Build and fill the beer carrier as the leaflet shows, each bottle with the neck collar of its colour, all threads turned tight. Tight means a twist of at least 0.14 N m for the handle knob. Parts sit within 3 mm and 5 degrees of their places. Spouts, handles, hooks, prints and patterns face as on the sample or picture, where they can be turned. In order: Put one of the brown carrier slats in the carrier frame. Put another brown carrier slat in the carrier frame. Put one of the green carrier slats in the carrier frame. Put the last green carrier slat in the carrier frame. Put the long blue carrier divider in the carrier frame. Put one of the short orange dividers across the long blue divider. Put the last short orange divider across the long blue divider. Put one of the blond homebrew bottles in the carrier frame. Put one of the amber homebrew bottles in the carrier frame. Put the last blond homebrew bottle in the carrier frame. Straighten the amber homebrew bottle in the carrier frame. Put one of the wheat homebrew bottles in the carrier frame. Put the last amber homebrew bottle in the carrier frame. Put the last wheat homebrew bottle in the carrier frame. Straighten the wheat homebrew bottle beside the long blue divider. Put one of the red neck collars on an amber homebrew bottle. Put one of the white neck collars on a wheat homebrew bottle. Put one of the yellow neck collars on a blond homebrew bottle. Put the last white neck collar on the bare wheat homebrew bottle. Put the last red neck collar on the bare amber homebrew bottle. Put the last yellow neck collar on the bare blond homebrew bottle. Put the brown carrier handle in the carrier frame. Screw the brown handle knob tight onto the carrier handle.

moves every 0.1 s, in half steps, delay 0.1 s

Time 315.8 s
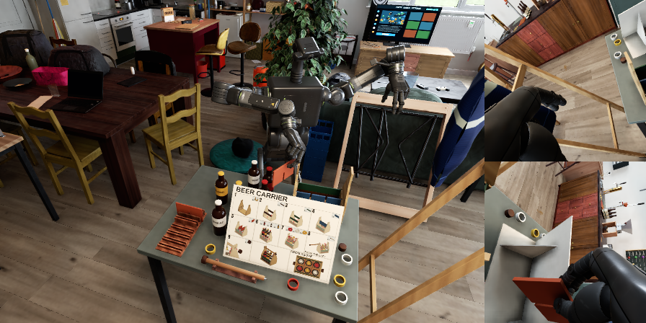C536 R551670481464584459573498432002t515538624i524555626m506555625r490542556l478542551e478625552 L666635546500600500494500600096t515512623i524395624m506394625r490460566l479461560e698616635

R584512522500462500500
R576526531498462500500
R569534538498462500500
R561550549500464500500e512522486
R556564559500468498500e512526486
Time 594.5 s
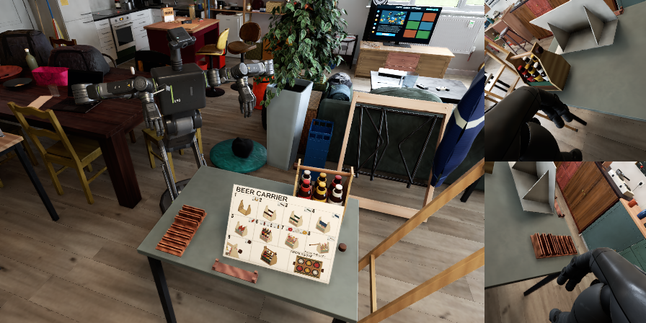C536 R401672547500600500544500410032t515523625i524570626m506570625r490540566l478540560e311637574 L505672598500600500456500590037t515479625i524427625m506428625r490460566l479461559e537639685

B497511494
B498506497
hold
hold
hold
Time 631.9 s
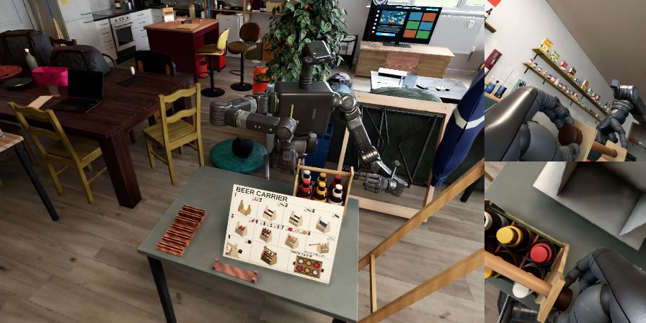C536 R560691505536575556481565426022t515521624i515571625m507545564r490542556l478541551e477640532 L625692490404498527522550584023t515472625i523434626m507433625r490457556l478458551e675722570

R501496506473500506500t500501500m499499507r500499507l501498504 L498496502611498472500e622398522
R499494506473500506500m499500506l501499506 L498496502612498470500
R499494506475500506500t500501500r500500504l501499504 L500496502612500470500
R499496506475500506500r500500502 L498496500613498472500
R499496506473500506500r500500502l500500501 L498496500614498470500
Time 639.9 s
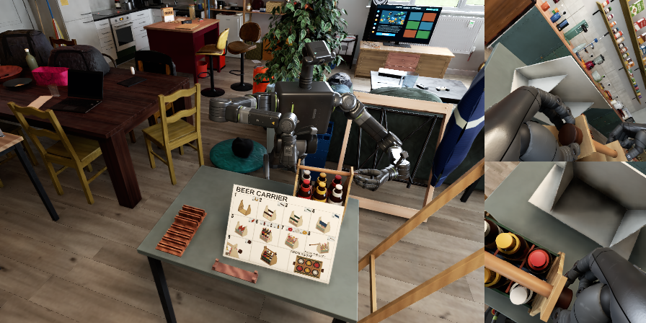C536 R561691505534582546478554419014t515526624i517566625m506544568r490540560l479540554e476637534 L625691490403497525525496597023t516472624i525434625m506433625r490457556l478458551e699702575

R496502499525500494500 L498502502389500528500e382588465
R496502499525500494500m500500497r500501498l500501498e507508493 L498500500389500528500
R496502497527500494500 L498498500389500528500
R498502498527500494500 L498498500391500528500
R498504500525500494500t506534487m500501499r500501499l500501499 L498498502397500527500
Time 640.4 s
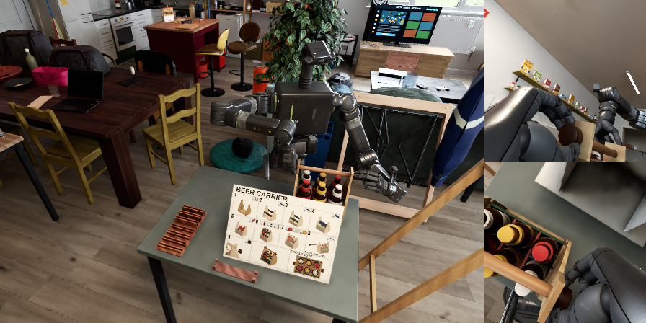C536 R560691504538567564483573434014t515526624i517566625m506544564r490541557l478541552e477640532 L625692489404498527514583554023t516472624i526434625m506433625r490457556l478458551e670722565

R498500502515500496500 L498498502433500516500
L500498502473500506500
hold
hold
Rt504527491i502475491r500501500 L500498502504500499500
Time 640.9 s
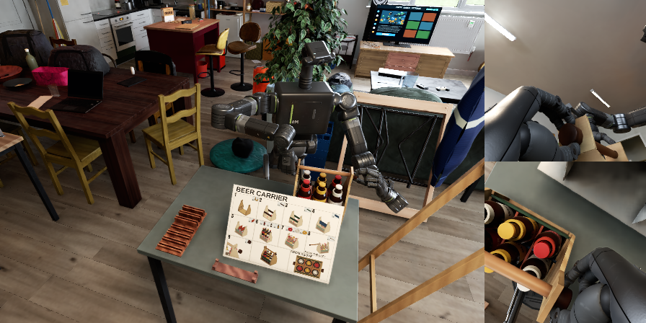C536 R560691505540560570485579441014t515526624i517566625m506545563r490542556l478542551e479643530 L625692489404499527504598517023t516472624i526434625m506433625r490457556l478458551e660718552

R500498500496500501500t501509498i500491498 L500498502515500496500
R500498502487500504500t500499500i501500500r500499500 L500498502551500485500e535520550
R497496506479500505500t501499500i502501500r500499500 L499498504588500477500
R499494508475500506500t501499500i501502500 L501496506607500473500e585514595
R501494506473500506500t500499500i500502500 L501496504611498474500
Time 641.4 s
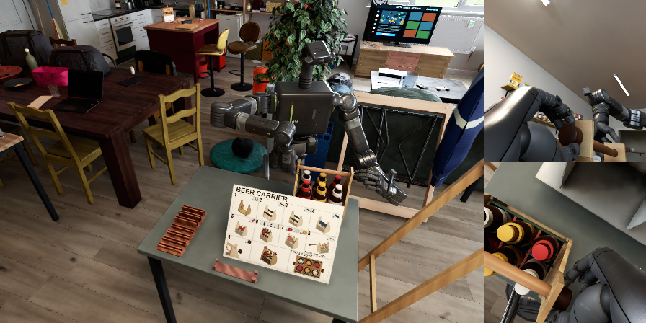C536 R560691505538568563483572433018t515523625i517568626m506545563r490542556l478542551e478641531 L625692489404499527516580558023t516471624i526434625m506433625r490457556l478458551e667721562

R501494504473500506500t500494500i500505500m500500502r500500501l500499501 L500496502611498472500e615454567
R501494504475500506500t500495500i499507500m500499505r500499504 L498496502611498472500
R501496504475500508500t500497500i499505500m500500506l501498505 L498494502613498472500
R499496506473500506500t500501500i499501500m500500506r500499507l501499503 L498494502609498472500e600374494
R499496506473500506500i499499500m500500506l501499506 L498494502611498472500
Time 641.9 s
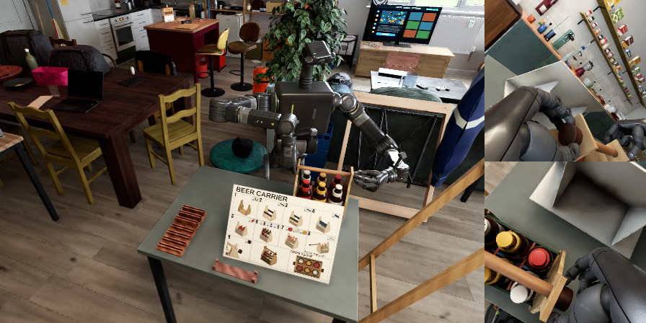C536 R561691505533583545479553418026t515519625i516575626m506544568r491541560l478540554e476637533 L625691490403498525525490596023t516472624i526435625m506433625r490457556l478458551e695707576

R497496506473500506500m500499505l500499504 L498494500611498472500
R499496506475500506500r500500502l500499504 L498496500612498470500
R499496506475500506500r500500502e503480505 L498498498612498470500
R499496506473500506500 L498498498614498470500
R499496506473500506500 L496498497611500472500t504467487i496518494m499516493
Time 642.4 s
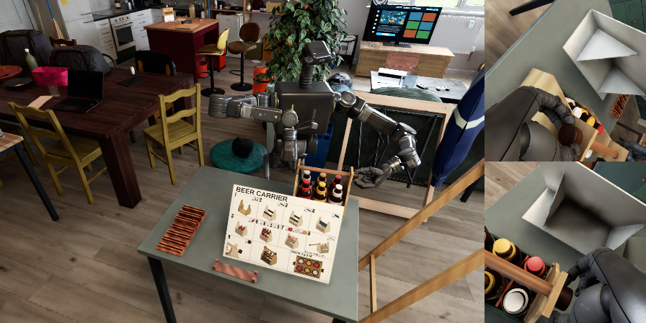C536 R560690505527593524476530408023t515520625i515574626m506543574r491540565l479539559e476633535 L625691489403499523510409540023t516472624i526434625m506433625r490457556l478458551e704682564

R499498508475500506500 L496498499611500472500
R499498506477500507500 L496498499603500473500
R499498504485500504500 L496498501565502481500
R499498504494500501500 L496498501527502492500
R499498504
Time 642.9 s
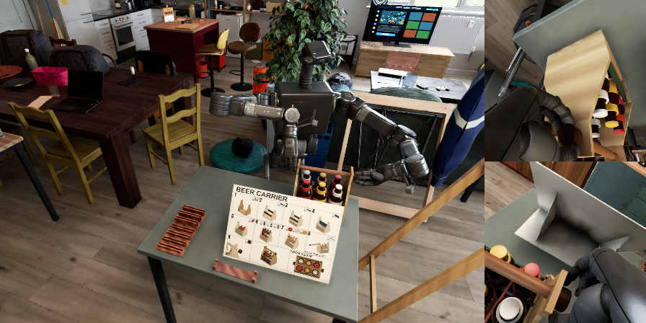C536 R560691505523597506475512404023t515520625i515574626m506543574r491540566l479539559e477630535 L625691489403502523489408463023t516471624i525434625m505433625r490457556l478458551e692675544

hold
hold
hold
L495498503
hold
L496498501
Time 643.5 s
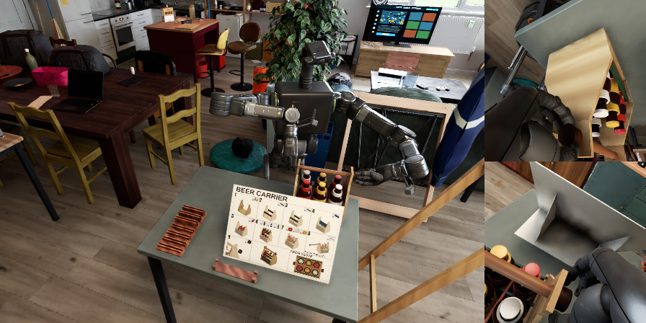C536 R561690505523597506475511404023t515520625i515574626m506543574r491540566l479539559e477630535 L625691489403502523489408462023t516472624i525434625m505433625r490457556l478458551e691675543

hold
L498498502
hold
Rt500506500i500494500 L498498502498500502500
L498498502494500501500e507496507
R498498502502500498500i500493500 L498498502490500503500e509496507
Rt500500499i500493500 L498498502488500502500
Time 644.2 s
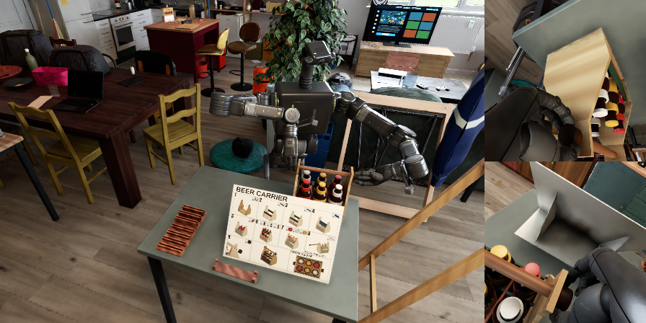C536 R561691505523597506475512404017t515524625i515569626m506543574r491540566l479539559e477631535 L625691489403502523490407465023t516471624i525434625m505433625r490457556l478458551e692675544

R498498500508500497500t500507498i500492498 L498498502467500507500
R498498498517500496500t502520495i503481494m500500498r499500498l500501498 L497498504429500516500
R498500500523500493500t503533489i505472488m500500497r500500497l501500497 L497498504401500524500
R498500500525500494500t504536486i506469486m500500497 L499498504391500527500
R498498498525500494500i503468485m500500497r500500497l501501498 L497498504391500528500
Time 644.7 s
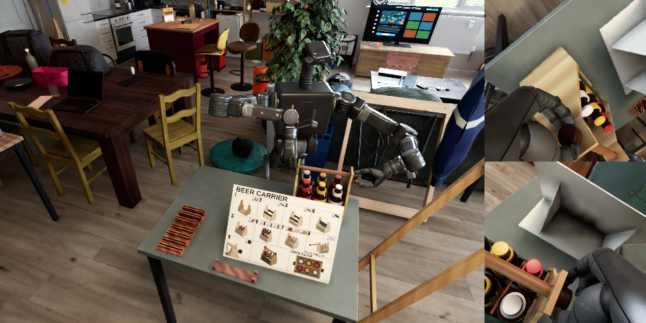C536 R560691505526595519475525407014t516526624i521566626m506543572r490540564l479539557e476632535 L625691489403500523504402520022t516472624i525434625m505433624r490457556l478458551e700678554

R501498496525500492500m500500497r500500497l501500498 L497498504391500528500e525542576
R497502495527500494500t504534487i505468486m500500497l500500498 L497498504389500528500
R494500497527500494500m500500497r500500497l500500498 L497498504389500526500
R494502499527500494500 L497498504389500528500t501467487i496519493
R494502499525500494500t506534486m500500497r500501497l500501498e501510496 L498498502389498528500
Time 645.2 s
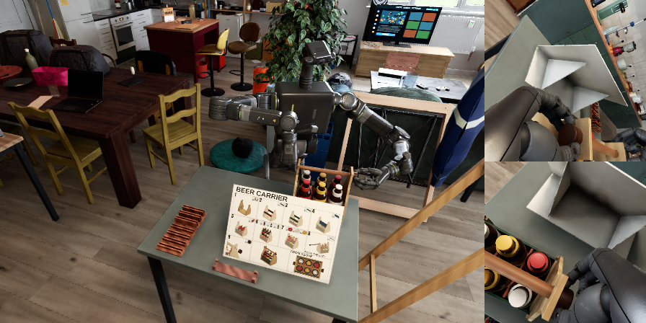C536 R561691505532586540478548415014t514526624i515566625m507544567r491540560l479540554e476635534 L625691489403498525524466591022t517472624i525434625m505434624r490457556l478458551e704692573

R494502497525500494500 L498500502391498528500
R494502497525500494500m500500497l500501498 L498500502391500528500
R494502499527500494500m500501498r499501498 L498500502389500528500
R494502499527500494500 L498500502389500528500e388542433
R494504499527500494500 L498500500389500528500
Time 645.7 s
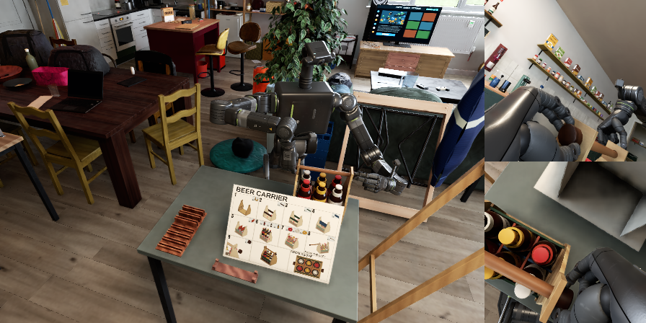C536 R561691505537572559482568429014t514526624i515566625m507544564r490541557l479541552e477639532 L625692490404498526519562576023t516472624i524434625m505434624r490457556l478458551e678720571

R496504499525500496500 L498500500389500528500
R496502499521500497500m500501499r500502499l500501499 L498500500412500521500
R496500501 L498500502454502509500
Lt500468487m501516494
hold
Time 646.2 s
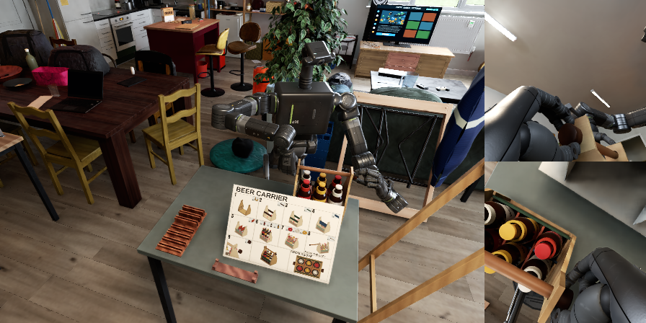C536 R561691504540559570485579441015t514526624i515566625m507545562r490543556l478542551e479643530 L625692489404498527503598517023t517471624i524434625m505433625r490457556l478458551e660718552

L498498502500500498500
Rt503518495i503483495 L498498502502500498500
Rt500499500i500499500 L498498502507500495500
Ri500501500 L498498502532500489500e526512532
Rt500499500i500502500 L497498504570500480500
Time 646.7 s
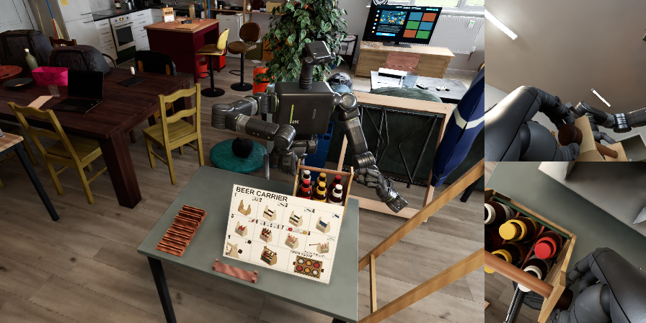C536 R560691505540559570485579441017t514524624i515567626m507545562r490543555l478542551e479643530 L625692489404499527505598521023t515471624i524434625m507433625r490457556l478458551e660718553

Rt500499500i500502500 L497498504597500476500
R498498502498500502500t500498500i500502500 L497498504607500473500e590502588
Rt500495500i500506500m500499504r500498504l500498503 L498498502609500473500
R500498502498500500500t500496500i500505500m500499506 L498498502609498472500t505468487m499518492
R500500502498500500500t500498500i500503500r500498507l501498506 L496496501607498471500e620408536
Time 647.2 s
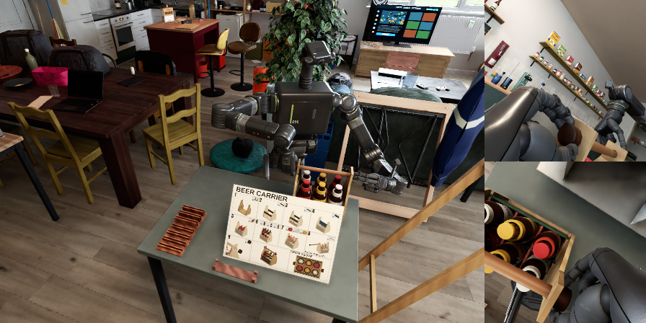C536 R560691505539560569484579440023t514521624i515572626m507545564r490542557l478541552e479642530 L625692490404497527523543587023t513471624i525434625m507432625r490457556l478458551e680719571

Rm500500506r500500504 L496496501607498471500
R498498502m500500505r500500503 L496498501607500473500
R498498502498500500500t501501500m500499505r500500502l500500502 L496498501609500473500
Rr500500502l500500502 L498498502609498472500t506468487m499517493
Rr500500502 L498498502607498471500
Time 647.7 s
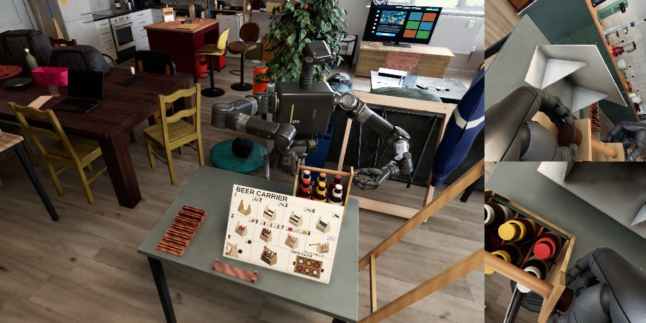C536 R560691505539561569484578439024t515520624i515574626m507544573r490541563l478539557e478642530 L625691489403498524522447582023t514472624i525435625m507432625r490457556l478458551e704692572

R497498504498500500500r500500502 L496498501609500472500
Rl501500501 L496498499609500472500
R498498502r500499501 L496498499609500472500
R498498502498500502500 L496498499607500471500
L496498499607500471500e436466414
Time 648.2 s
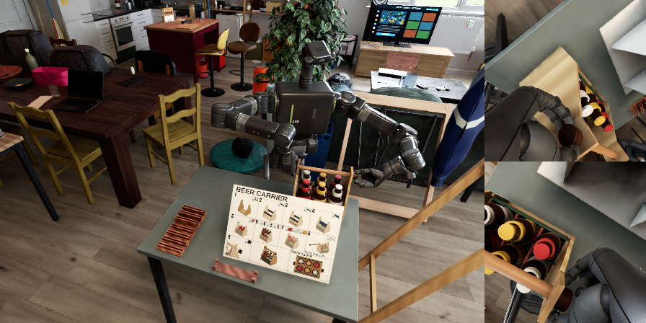C536 R560691505539562568484577439023t515520624i515574626m507543574r490541566l479539559e478642531 L625691489403500522500400500023t515472624i524435625m507433625r490457556l478458551e700678554

L496498501607500471500
L496498501584500478500
L496498501544502490500
hold
R499496504
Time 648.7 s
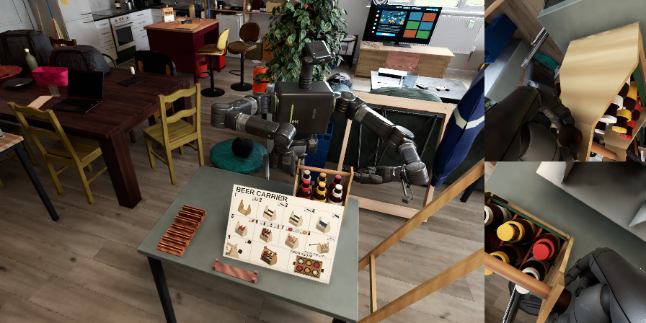C536 R560691504539563568484577438023t515520624i515574626m507543574r490540566l479539559e478642531 L625692488403503524483424438023t515472624i524435625m507433625r490457556l478458551e686673538

hold
hold
Rt500503500i500496500 L498498502496500501500t505466486
Rt500505500i500494500 L498498502492500501500
Rt500505500i500494500 L498498502490500503500
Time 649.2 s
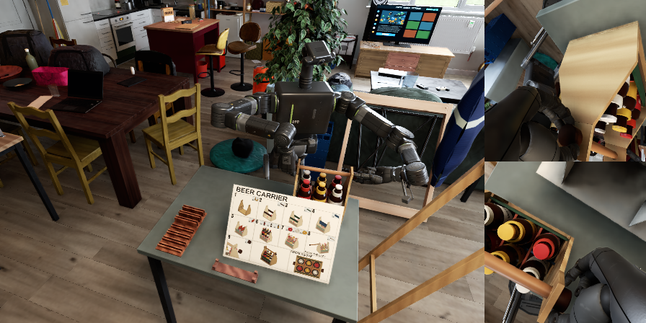C536 R560691505539563568484577438021t515521624i515572626m507543574r490540566l479539559e478642531 L625692489403502524484423439023t515472624i524435625m507433625r490457556l478458551e685673538

Rt500501500i500494500 L498498502485500504500
Rt500499500i500494500 L498496502471500508500
Rt500502499i500497499 L498496502454500509500
Rt501516497i502486496m500500499r500500499l500500499 L497496504446500512500
Rt502530491i504475490m500500497r500500497l500500497 L497496504443500514500
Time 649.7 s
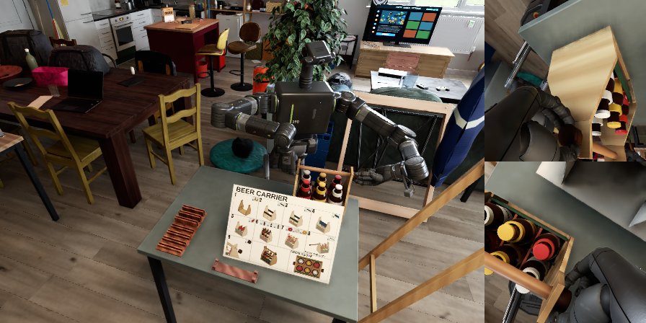C536 R560691505539563567484577438017t515522624i515566626m507543574r490540566l479539559e478642531 L624691489403502523489408461023t516472624i524434625m507433625r490457556l478458551e690674542

Rt504537486i506467485 L497498504443500514500
Rt504535486m500500497r500500497 L497498504443500514500e534510543
Rt504536486i506466485m500500497r500500497l501501498 L498496502443500514500
Rt504535486m500500497l501501498 L498496502445500514500
Ri506466484m500500497r500500497l500501498 L497498504443500514500
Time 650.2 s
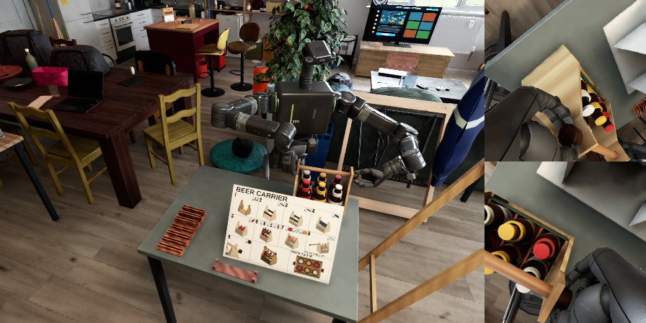C536 R560691505539563567484577438014t515526624i516565625m507544569r490540561l479540556e478642531 L625691489403500523502401511023t517472624i524434625m507433625r490457556l478458551e699677553

L497498504443500514500
Rm500500497r500501497l500500498 L497498504445500514500
L497498504446498512500
Rm500500497r500501498l500501498 L497498504445498514500
L497498504443500514500e509524536
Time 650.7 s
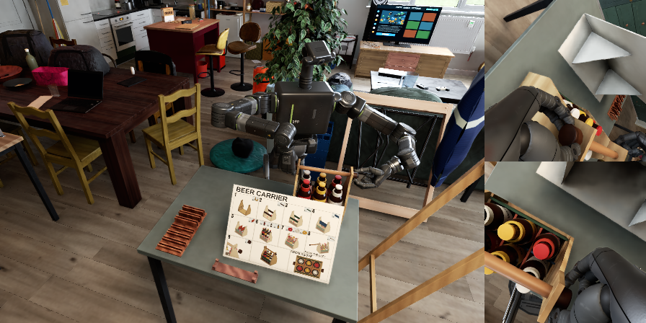C536 R560691505539563567484577438014t515526624i516565625m507544565r490541558l479541553e478642531 L625691489403499523514420558023t517472625i524434625m507433625r490457556l478458551e705683565

Rm500501498r499501499l500501498 L497500504443500514500
L497500504443500514500
L497498504445500514500
Rr500501499 L498498502443500514500
L498500502443500514500t502466486
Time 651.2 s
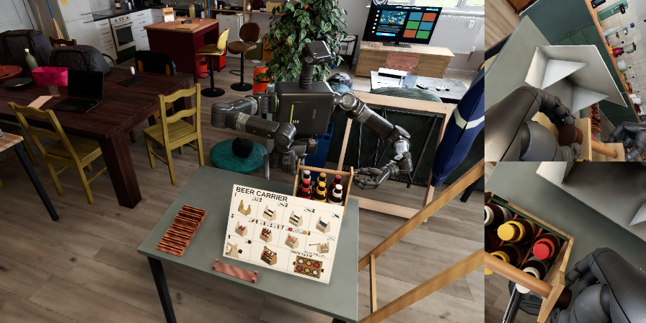C536 R560691505539563567484577438014t515526624i516565625m507544563r490542557l478542551e478642531 L625691489403498524523460589023t517472625i524434625m507433625r490457556l478458551e705692573

L497500504443500514500
L497500504443500514500
L498500502445498514500
L498498502460498510500
L498498502473500506500
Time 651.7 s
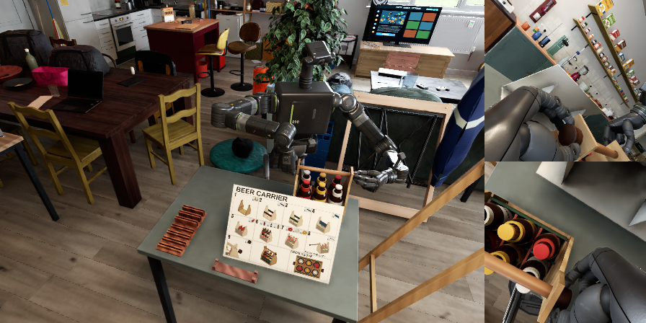C536 R560691505539563567484577438014t515526624i516565625m507545563r490542556l478542551e478642531 L625692489403497525524510596023t517472625i524434625m507433625r490457556l478458551e694708576

L498498502479500505500
L498498502481500505500e482514497
L497498504483500506500
L498498502479500505500
L498500502466500509500
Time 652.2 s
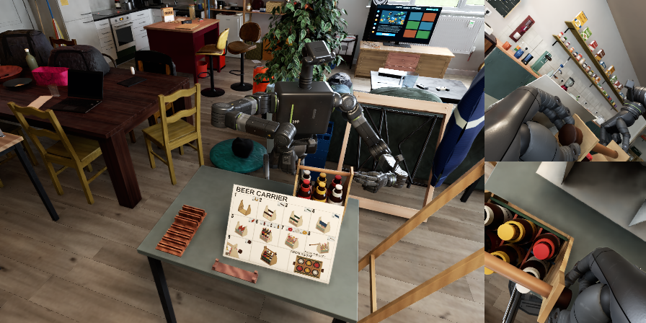C536 R560691505539563567484577438014t515526624i516565625m507545563r490542556l478542551e478642531 L625692490403497525524529593023t516472625i524435625m507433625r490457556l478458551e688714575

L498498502452500511500
L498500502445500514500
L498500502443500514500
L498500502443500514500t501466486
L498500502448500513500e457504461
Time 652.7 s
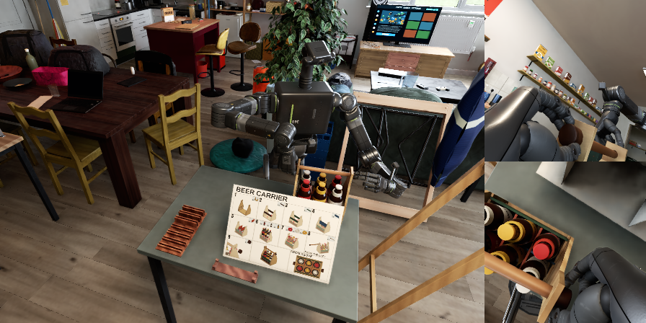C536 R560691505539563567484577438014t515526624i516565625m507545563r490542556l478542551e478642531 L625692490404498527518568571023t517472625i524434625m507433625r490457556l478458551e675721569

L498500502466500509500
hold
hold
hold
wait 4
Rt502519495i502482494 L498498502504500499500
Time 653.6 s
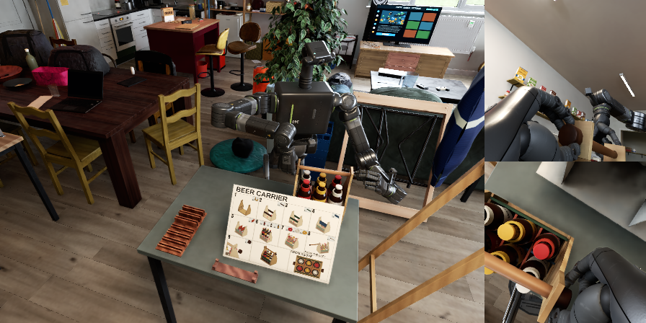C536 R560691505539563567484577438014t515526624i516565625m507545563r490542556l478542551e478642531 L625692490404498527514582556023t516472624i524434625m507433625r490457556l478458551e669721564

Rt499500500i500499500 L498498502515500496500
Rt500499500i500501500 L498498502550500487500
Rt500499500i500502500 L498498502584500478500e584480561
R501498504t500499500i500502500 L497496504601500472500
Rt500498500i500502500 L497496504605498473500
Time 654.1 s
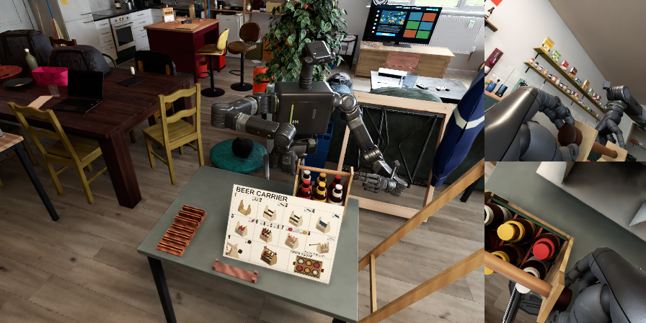C536 R560691505539563568484577438018t515523625i516568626m507545563r490542556l478542551e478642531 L625692489404498527521558579023t514472624i524435625m507433625r490457556l478458551e678720570

Rt500495500i500506500m500499504r500500503l500499503 L497498504607498473500
Rt500496500m500500506r500499504 L495498503607500473500m499518492
Rt500498500i500503500m499500507r500497504l501498506 L496498501609500472500
Rm499500506r500499505l500499504 L498498502607500471500
Rt500501500m500499505l500500503 L498498502608500469500
